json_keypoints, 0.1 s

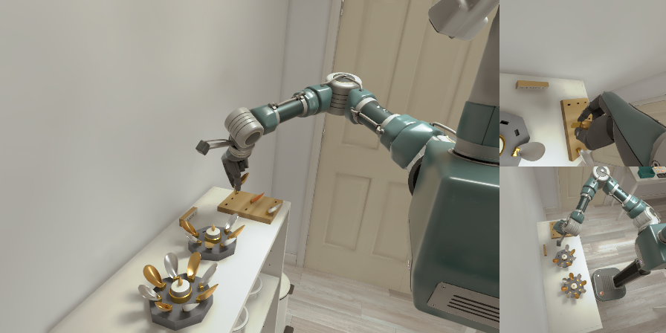R 535 -209 127, -16 -15 -98, 74 -67 -2, 2, tips 15 35 123, 18 58 125, 7 44 64, -10 42 57, -21 40 52. Camera 192 500 490, 37 -86 -36, -91 -41 6
{"arm": {"points": [553.4, -190.7, 243.9, 526.7, -201.5, 126.9, 542.7, -216.0, 126.6], "thumb": [14.9, 34.6, 123.5], "index": [17.6, 57.9, 124.9], "middle": [6.6, 44.3, 64.4], "ring": [-9.6, 41.7, 56.7], "little": [-21.1, 40.1, 52.0]}}

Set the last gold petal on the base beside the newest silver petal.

{"arm": {"points": [551.6, -153.1, 242.8, 529.5, -174.6, 126.4, 548.2, -181.8, 125.9], "thumb": [17.9, 49.6, 118.5], "index": [18.9, 43.8, 119.6], "middle": [6.6, 45.3, 62.7], "ring": [-10.6, 42.7, 56.0], "little": [-21.1, 41.1, 51.2]}}
